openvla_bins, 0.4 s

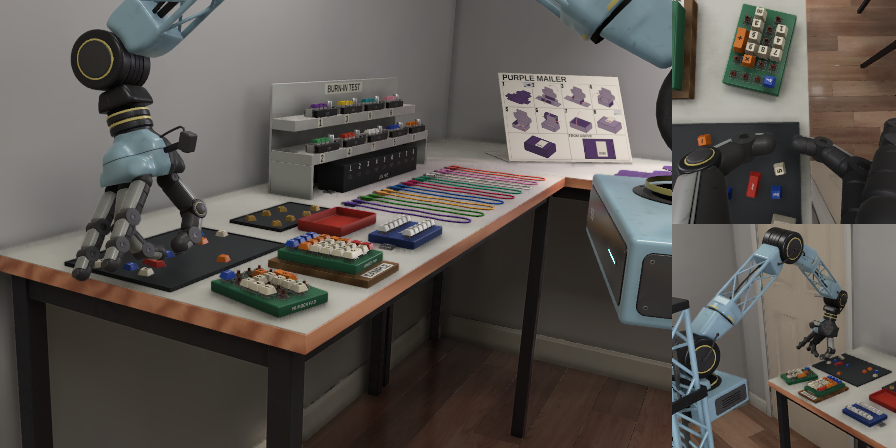R -231 42 1040, 29 96 3, -54 19 -82, 18, tips 0 -22 158, 30 125 157, 0 19 160, -30 125 157. Camera 340, 4 -97 -24

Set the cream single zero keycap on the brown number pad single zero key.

111 126 139 130 74 114 30 128 128 128 128 128 128 128 128 128 128 128 128
